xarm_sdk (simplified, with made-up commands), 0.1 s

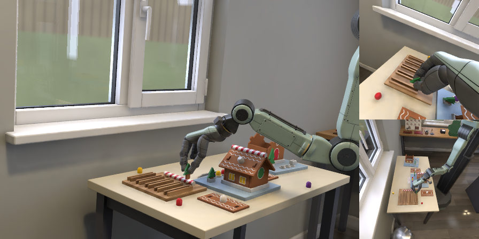R 600 -28 90, 22 22 -95, 79 -61 5, 1, tips 19 45 148, 30 65 150, 8 66 149, -13 49 71. Base. Camera 524 1464 501, 8 -98 -17, -99 -9 8
arm.set_servo_cartesian([599.7, -28.3, 90.4, 177.3, -17.8, 53.2])
arm.set_gripper_position(11)
arm.move_thumb(19.1, 44.8, 148.2)
arm.move_index(30.3, 64.7, 150.1)
arm.move_middle(7.6, 66.0, 149.3)
arm.move_ring(-13.3, 49.5, 71.2)
base.move(0.0, 0.0, 0.0)

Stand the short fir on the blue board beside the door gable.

arm.set_servo_cartesian([582.5, -55.0, 122.3, 177.4, -17.8, 53.2])
arm.set_gripper_position(3)
arm.move_thumb(21.2, 59.6, 143.0)
arm.move_index(28.6, 56.2, 147.0)
arm.move_middle(7.2, 59.4, 146.3)
arm.move_ring(-13.3, 49.9, 69.0)
base.move(0.2, 0.0, 0.0)
